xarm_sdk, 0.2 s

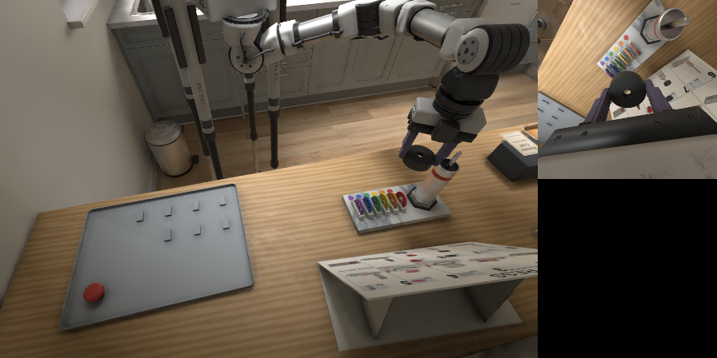R 784 161 1130, 0 -1 -100, 72 69 -1, 58. Base. Camera 979 -298 1533, -56 27 -78, 45 89 -1
arm.set_servo_cartesian([784.0, 161.3, 1129.8, -179.7, 0.1, 133.9])
arm.set_gripper_position(451)
base.move(0.0, 0.0, 0.0)

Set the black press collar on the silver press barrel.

arm.set_servo_cartesian([793.4, 214.6, 1137.8, -180.0, -0.3, 143.4])
arm.set_gripper_position(428)
